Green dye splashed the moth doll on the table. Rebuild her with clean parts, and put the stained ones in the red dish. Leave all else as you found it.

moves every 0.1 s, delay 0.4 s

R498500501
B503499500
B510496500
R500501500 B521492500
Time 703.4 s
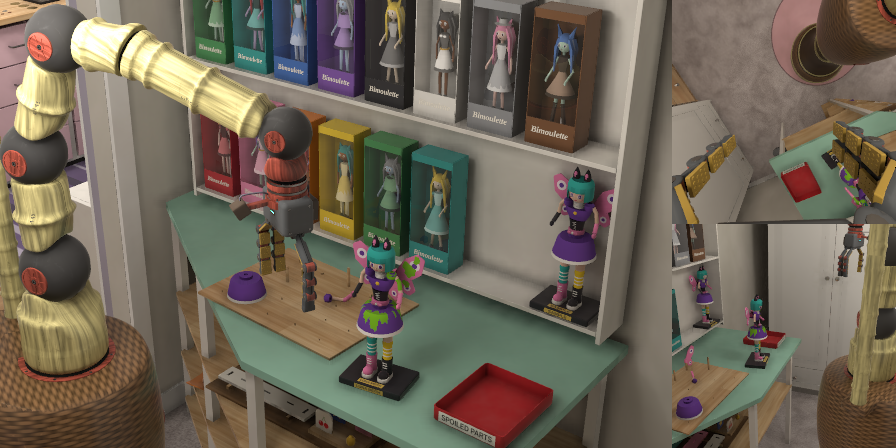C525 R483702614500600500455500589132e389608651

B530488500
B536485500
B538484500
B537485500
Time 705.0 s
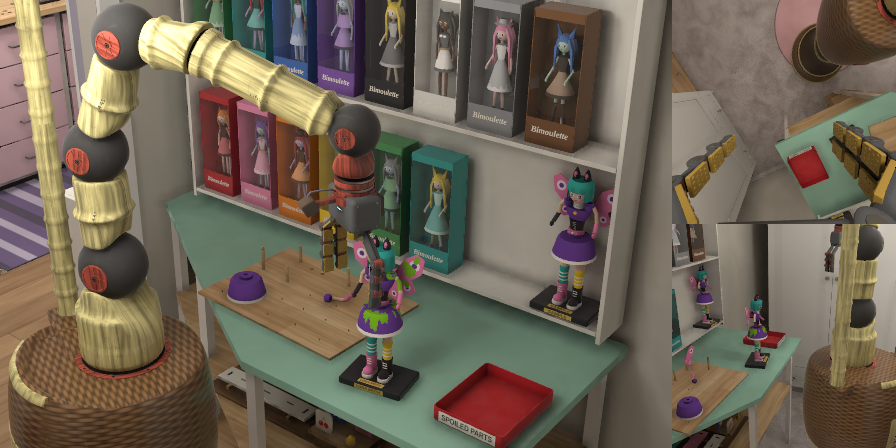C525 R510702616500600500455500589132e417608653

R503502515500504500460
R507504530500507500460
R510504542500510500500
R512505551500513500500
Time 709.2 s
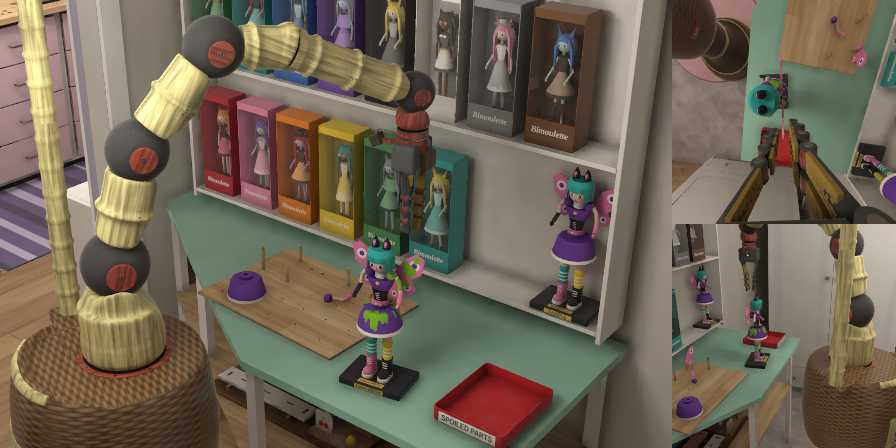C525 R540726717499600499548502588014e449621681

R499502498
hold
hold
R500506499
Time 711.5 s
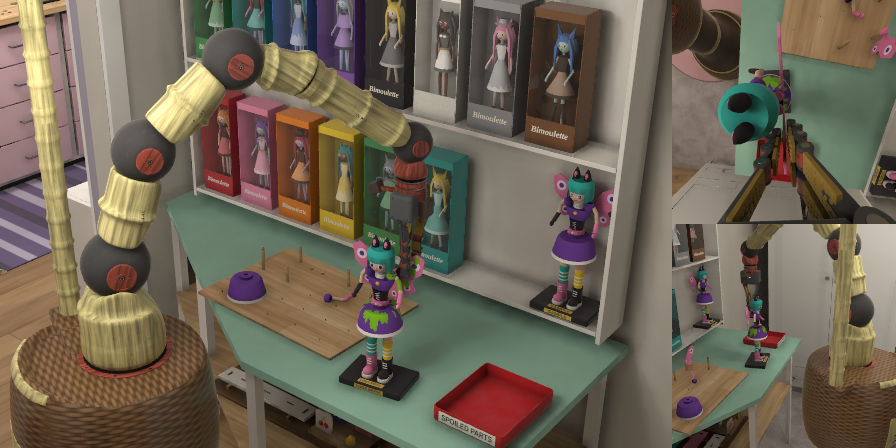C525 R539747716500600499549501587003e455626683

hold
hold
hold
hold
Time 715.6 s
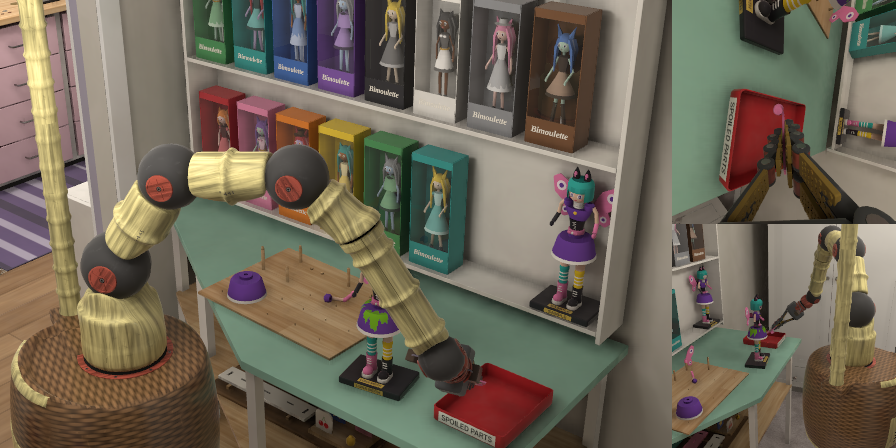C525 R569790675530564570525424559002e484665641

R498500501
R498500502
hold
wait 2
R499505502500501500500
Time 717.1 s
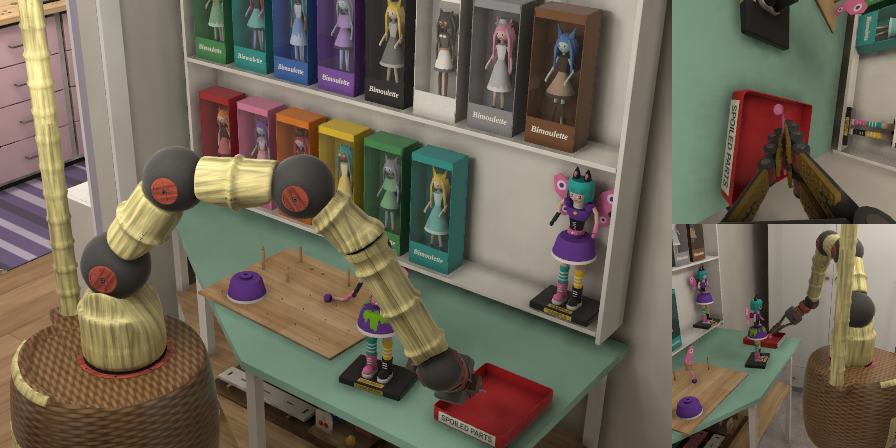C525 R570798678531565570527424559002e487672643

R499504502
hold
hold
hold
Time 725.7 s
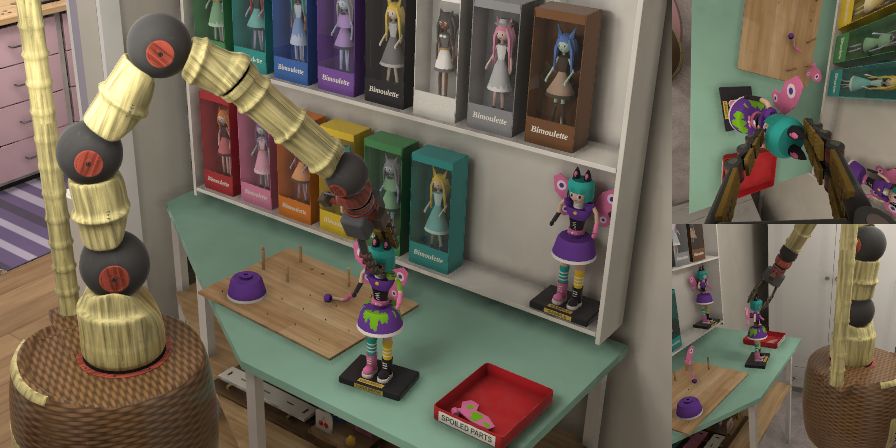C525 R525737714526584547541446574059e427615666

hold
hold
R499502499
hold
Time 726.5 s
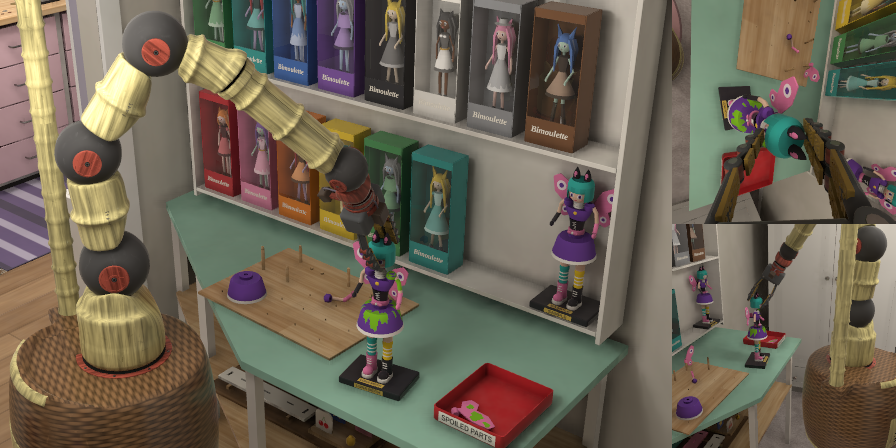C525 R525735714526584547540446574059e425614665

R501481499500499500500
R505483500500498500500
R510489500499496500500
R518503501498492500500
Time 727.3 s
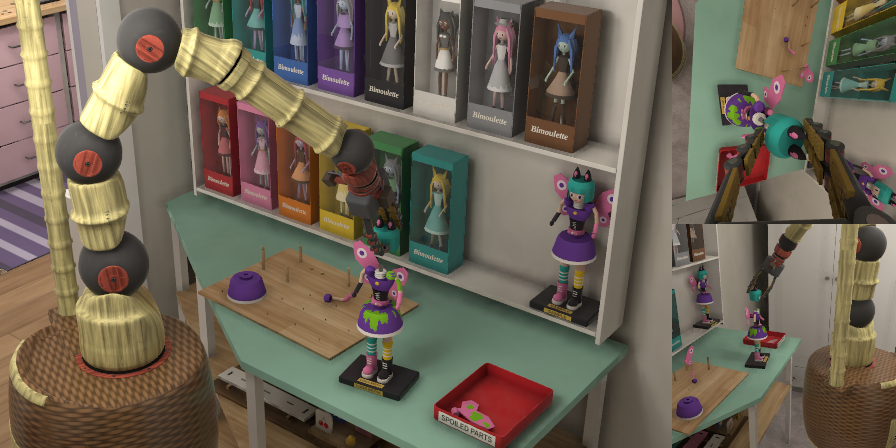C525 R530727714522585547534448578059e426613665

R524535506499483500500
R521537507499484500500
R519539508499484500500
R516541510500483500500
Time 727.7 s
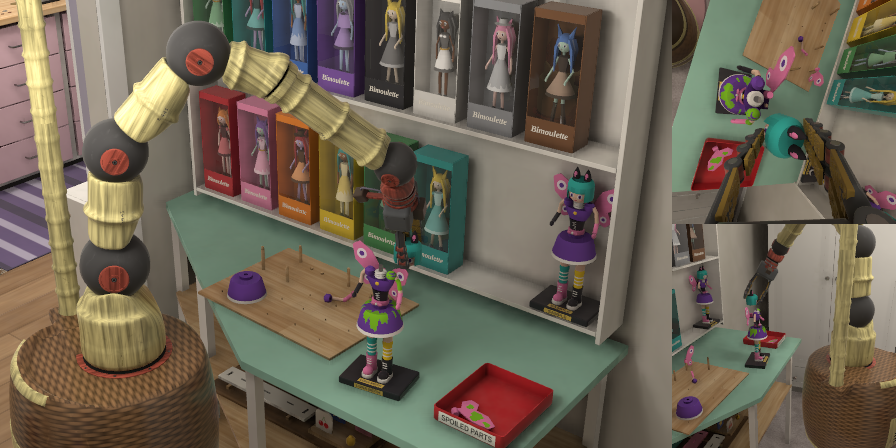C525 R543740717509587548516451586059e448622669

R514542511501483500500
R512543512501483500500
R509544512502483500500
R507545513502484500500
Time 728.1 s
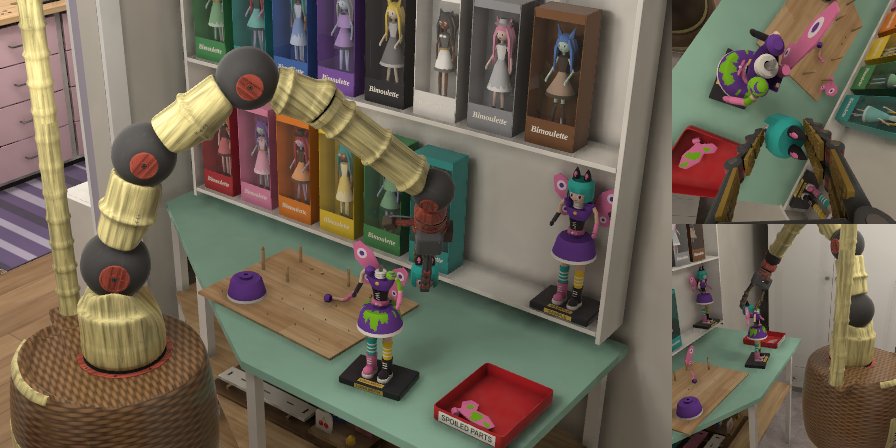C525 R551756720496588547495452588059e467635672

R505547513503484500500
R504547514503484500500
R502548513504484500500
R501544511504487500500
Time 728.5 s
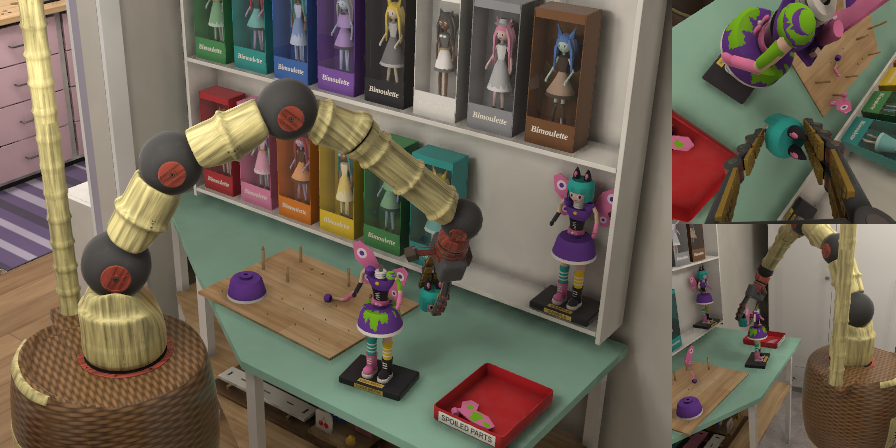C525 R555772725485587547478451584059e482651676

R500540508503491500500
R500533505502495500500
R499529503501497499500
R499523501501498499500
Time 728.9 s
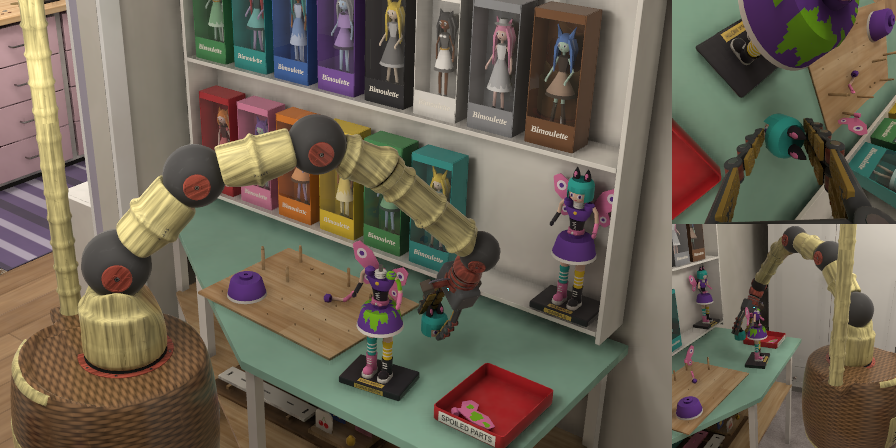C525 R557791730473584546460447575059e493669680

R499517501
R499512500
R499508500500501500515
hold
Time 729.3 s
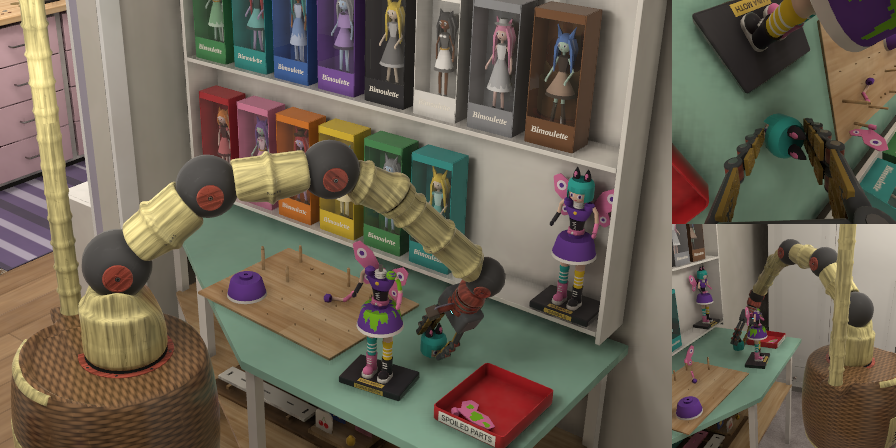C525 R557804732471584546456445571059e498680682

hold
hold
hold
hold
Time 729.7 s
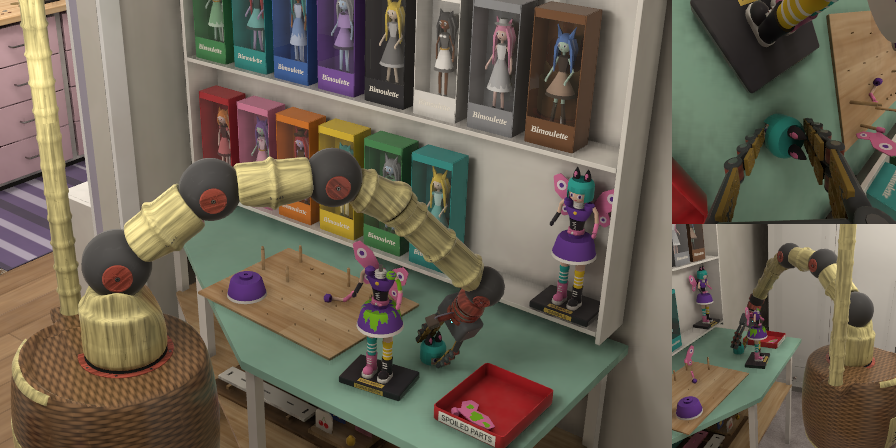C525 R557807732471583547456445571059e499682682

hold
hold
hold
hold
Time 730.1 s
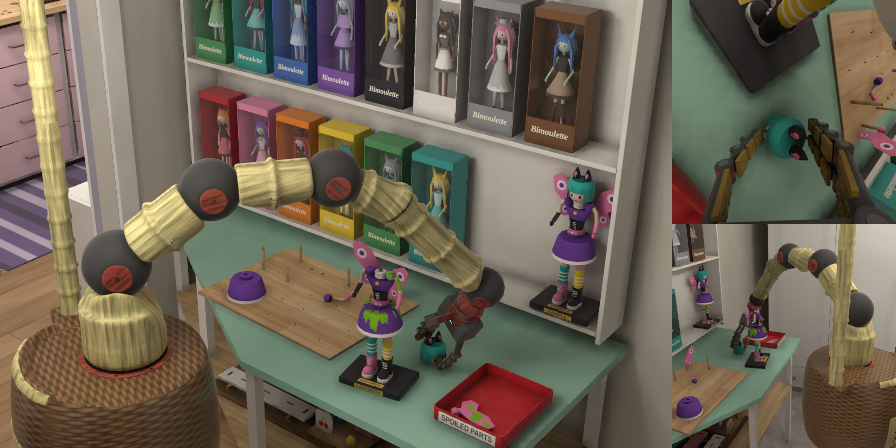C525 R557807732471583547456445571074e499682682

hold
R499501500
R499501501
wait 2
R501495498
R503489494
R506481490
R506477489499500500460
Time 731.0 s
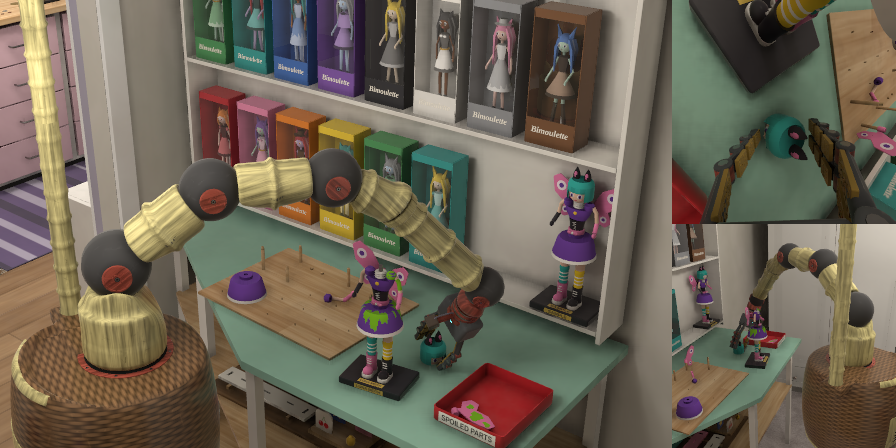C525 R557807732471584547456445571074e499683682

R505476493498502500460
R502478498496504501460
R497479506494507502500
R495477513492510502460
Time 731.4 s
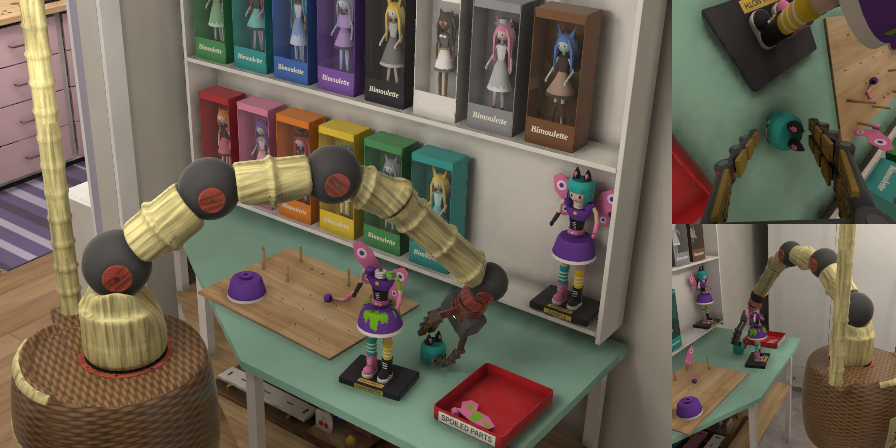C525 R559801729471584546456445571074e498679680

R492477521490512503460
R490477525489514503460
R489480529489515502500
R489483530490516502500
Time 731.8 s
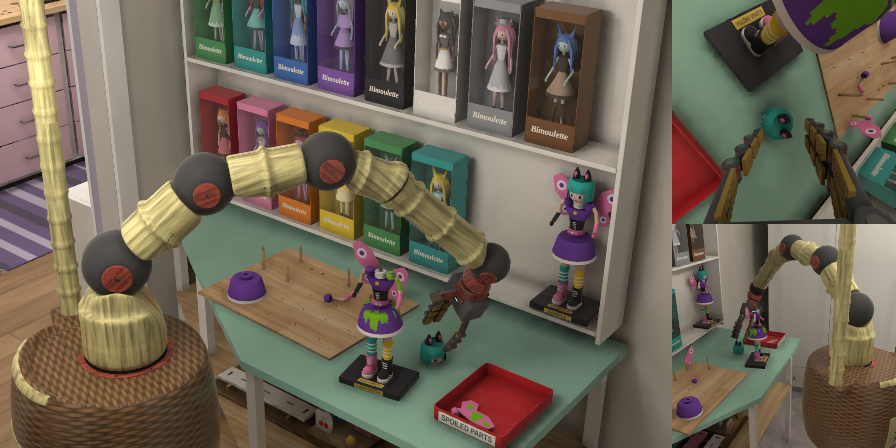C525 R559790731474587542467451581050e494671682

R488487532490516502500
R488488533490516501500
R487491535490516501500
R487492536490517501500
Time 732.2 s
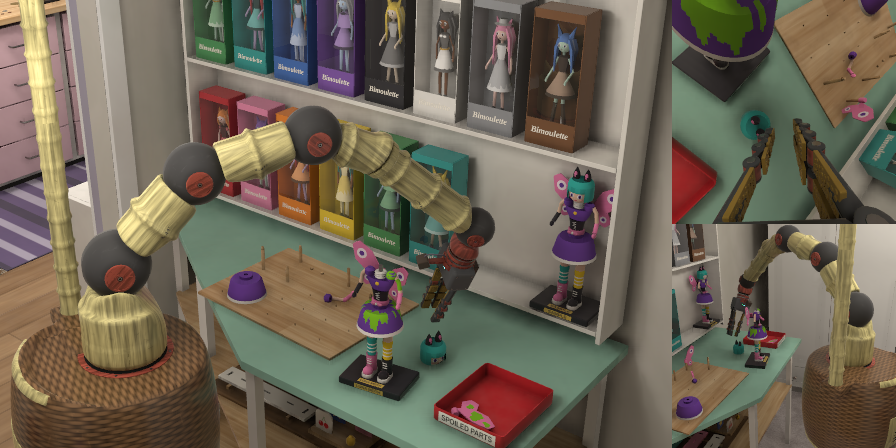C525 R555782743479592533487464592015e488662690

R487493537491517500500
R487493537491517500500
R486495537491517499500
R487496537492517499500
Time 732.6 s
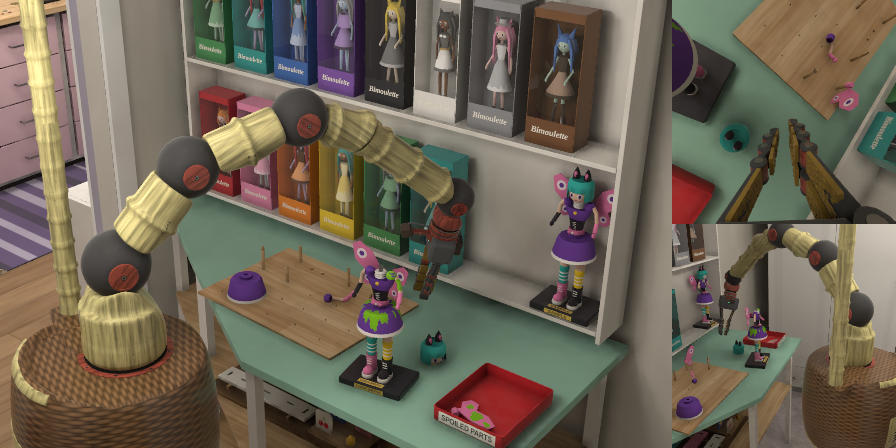C525 R551778758485596524510478597015e482658700

R486497538492517498500
R486497537492518498500
R486497538492518498500
R487497537493518497500
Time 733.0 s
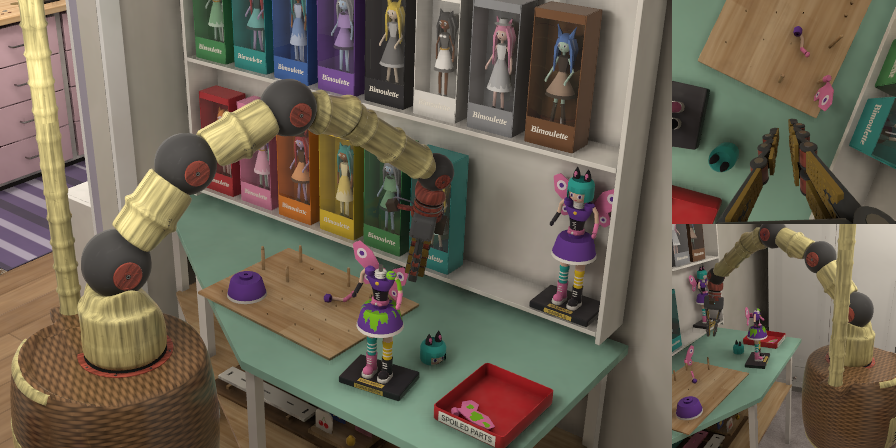C525 R546776772490598516530488595014e476658711

R488498535494516497500
R488500530495514497500
R491507523496511498500
R493515516498508498500
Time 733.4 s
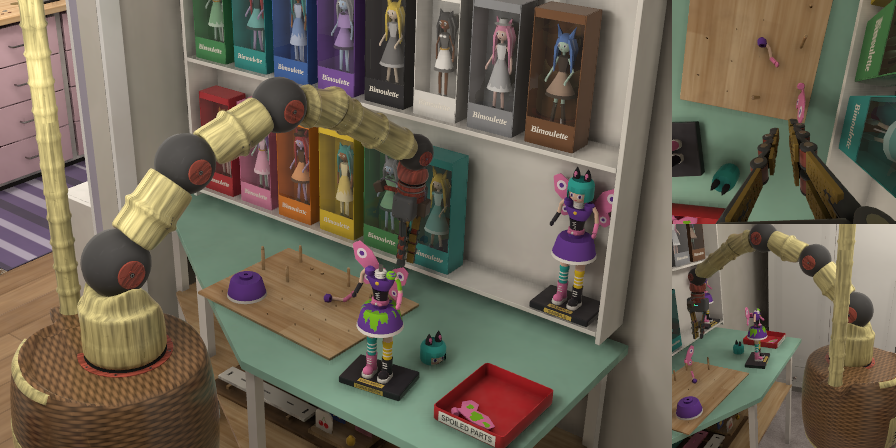C525 R541775788495600506552497585014e471661722

R497518508499505499500
R498514502
R499508498
hold
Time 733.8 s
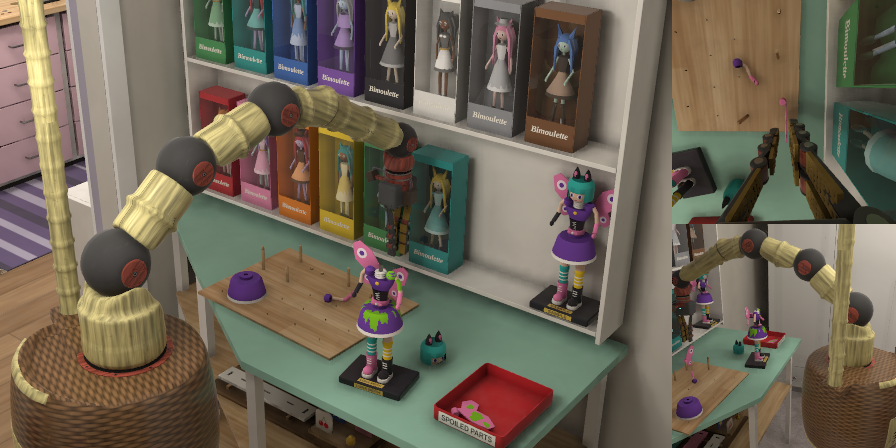C525 R537779799500600500566500575014e469667730

hold
hold
hold
hold
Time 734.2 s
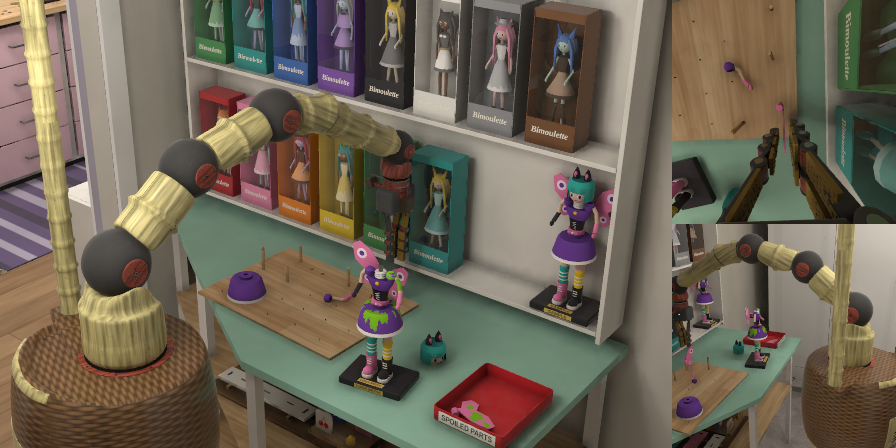C525 R537782800500600500567501574014e469669731

R500500498
hold
hold
R500500498
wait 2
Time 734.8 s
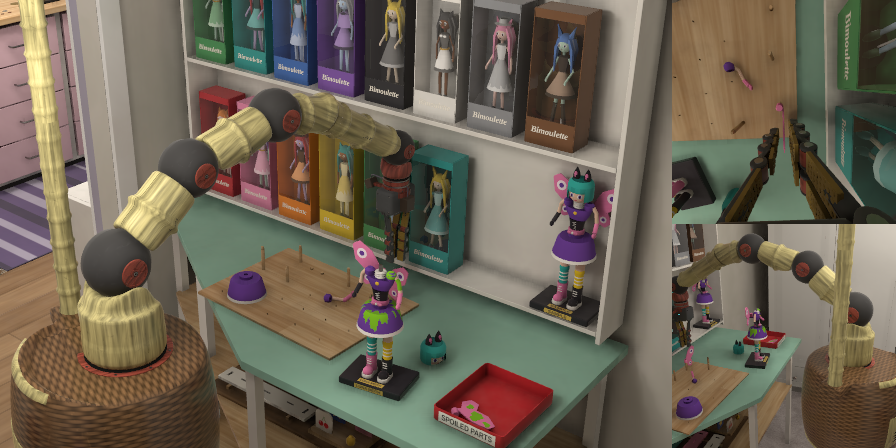C525 R537782800500600500567501574014e469669731

R499505498
R499511498
R499521497
R500525498
R500527498
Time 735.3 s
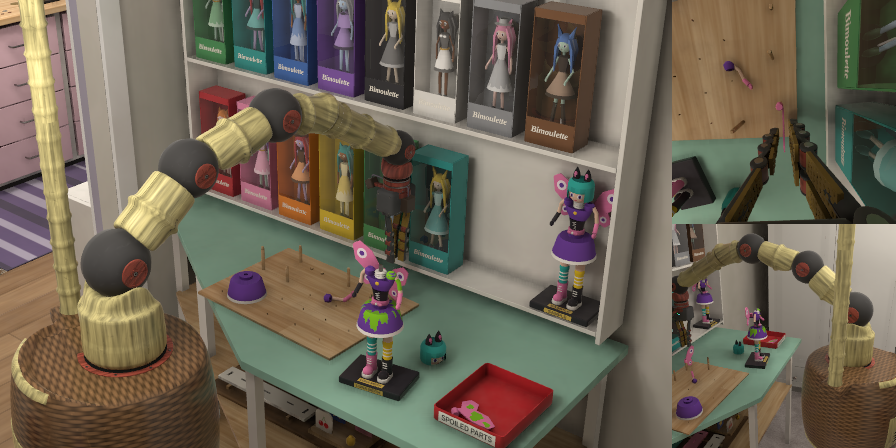C525 R537782799500600500567500574015e469670731

R500523499
R499518498
R498512498
R499505498
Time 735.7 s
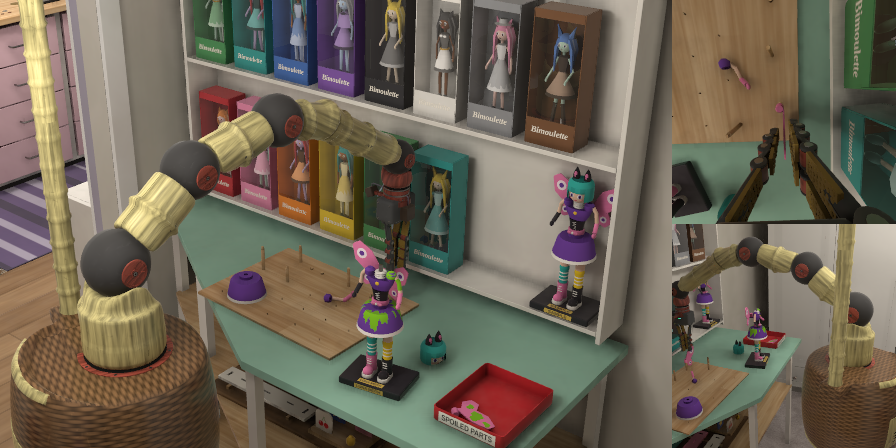C525 R537791799499600500567501574014e471675733

hold
hold
R499500499500500500485
hold
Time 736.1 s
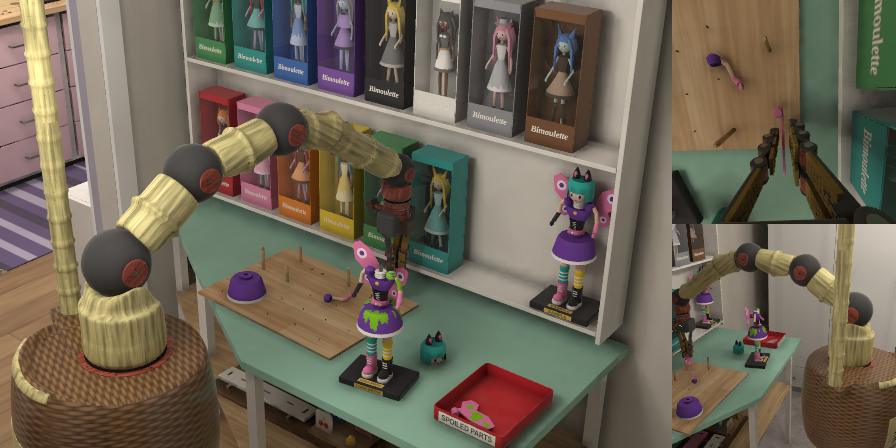C525 R537797799499600500567501574014e472678733

hold
hold
hold
hold
hold
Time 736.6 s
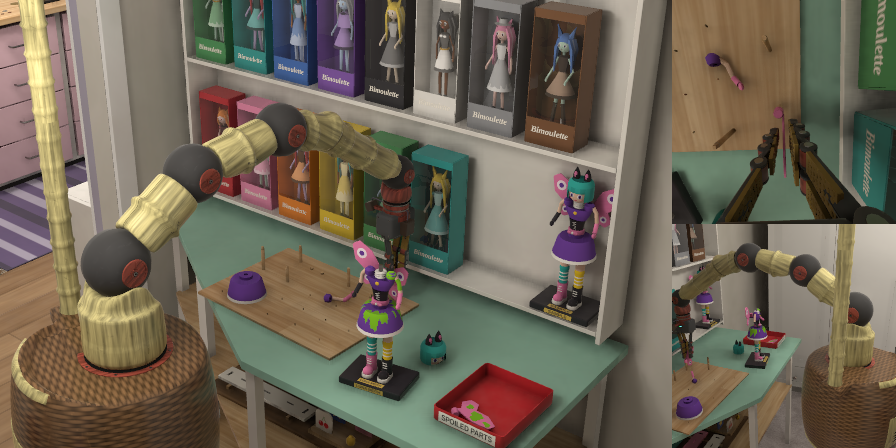C525 R537797799499600500567501574012e472678733

hold
hold
hold
R500500498500500499500
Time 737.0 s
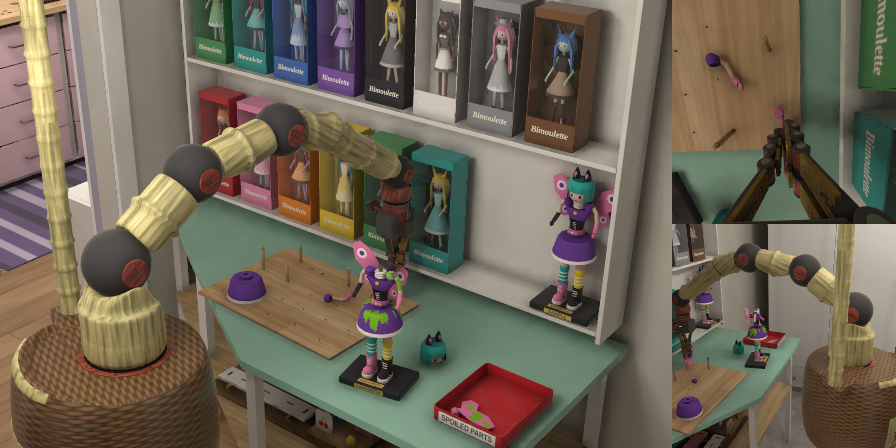C525 R537797799500600499567501574002e472678733

R499500499499500498500
R499499499498500498500
R499498499498500498500
R499495499
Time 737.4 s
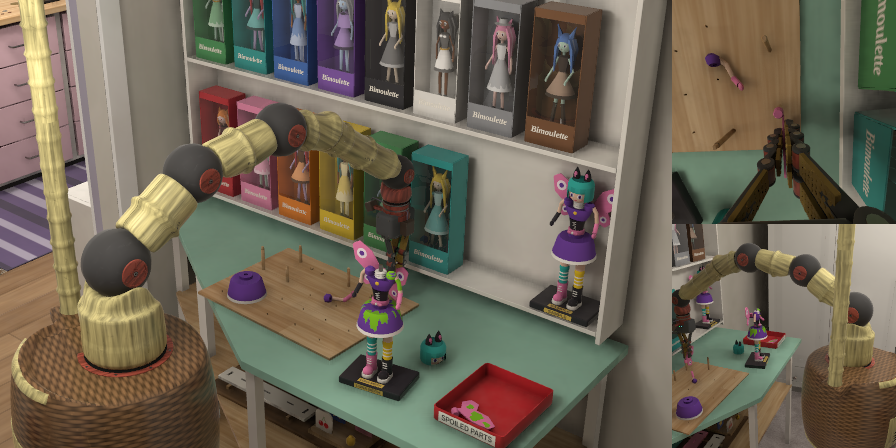C525 R537797799500600499567500574002e472678733

R500492499
R500491498
R500492498
R499496499
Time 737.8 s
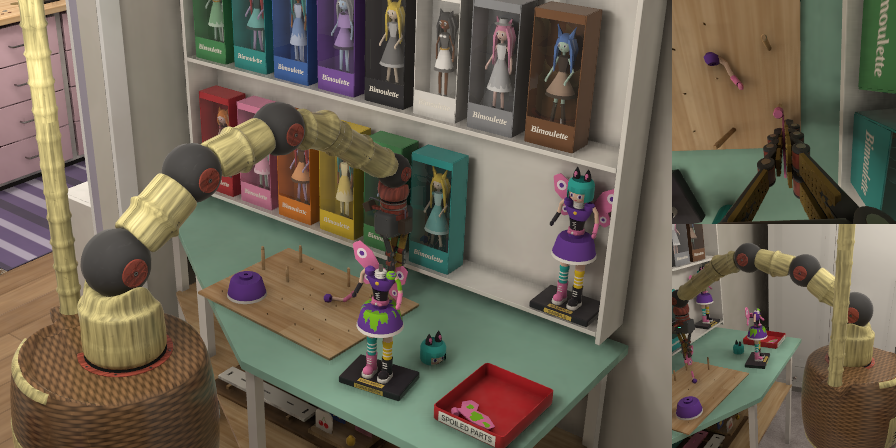C525 R537796799502600497567501574002e471677734

hold
hold
hold
R499493498
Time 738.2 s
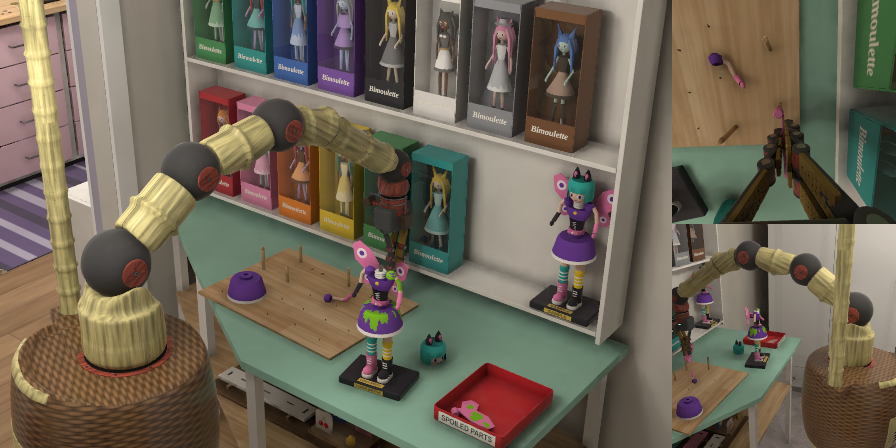C525 R537793799502600497567500574002e470676734

R499485498
R500476496
R500473491
R500470480500499500500
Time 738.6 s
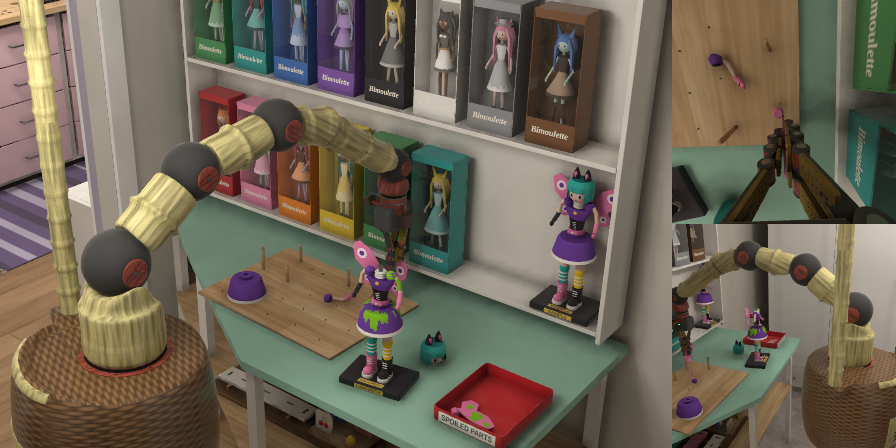C525 R537793799502600497567501574002e470675734

R501470468500497500500
R502470457500496500500
R502470451499496501500
R502471448499497501500
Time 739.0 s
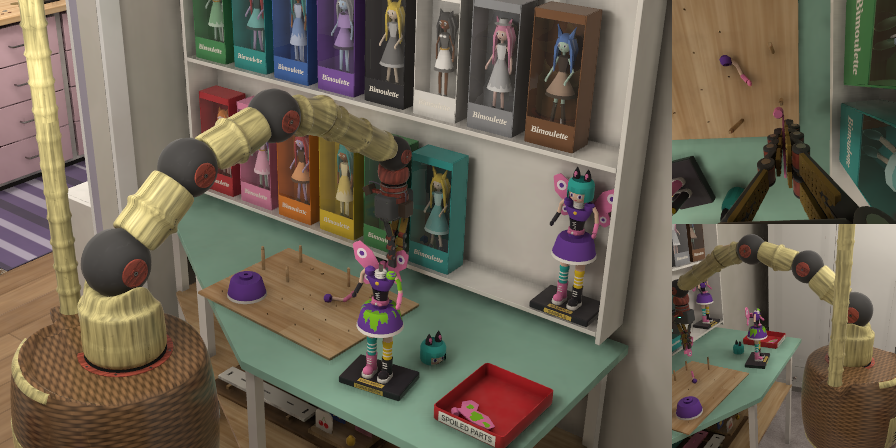C525 R537781794503600498566500575002e468667730

R502470449499497500500
R502471448499496500500
R502471448499496500500
R502470448499496501500
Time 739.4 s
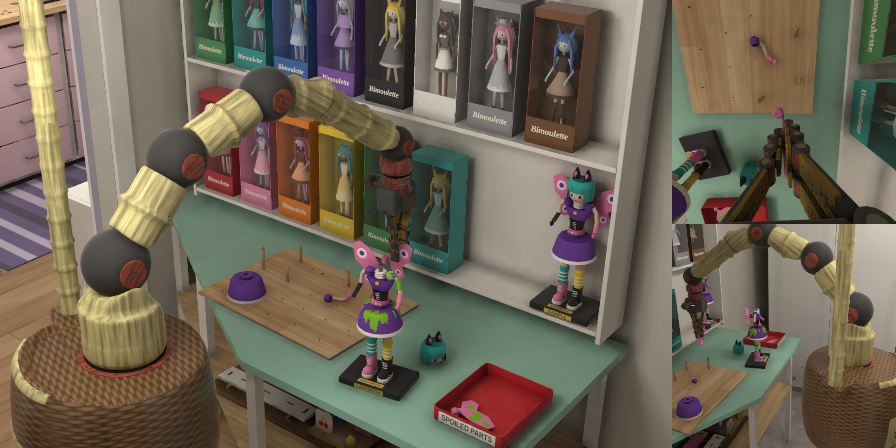C525 R538770778503600498563500578002e466652718

R502470448499496501500
R503471448498496500500
R503471448498496500500
R503471449499496500500
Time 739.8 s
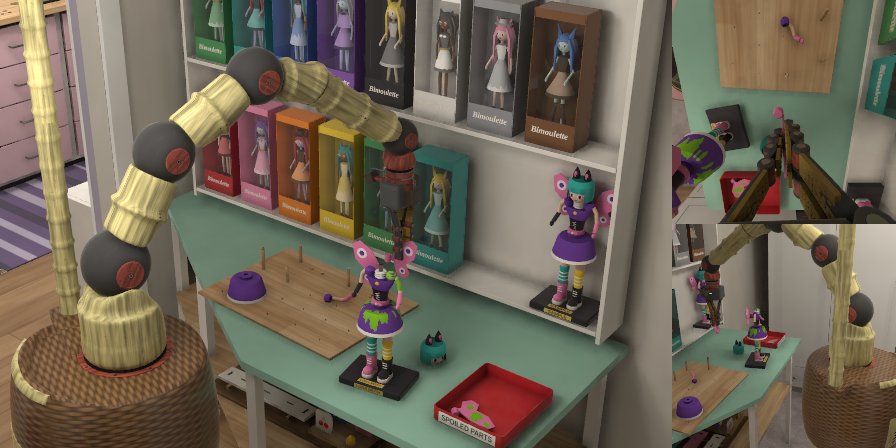C525 R539756754503600498558500582002e461639704

R502471450499496500500
R501476454499497500500
R501482461499497500500
R499495472
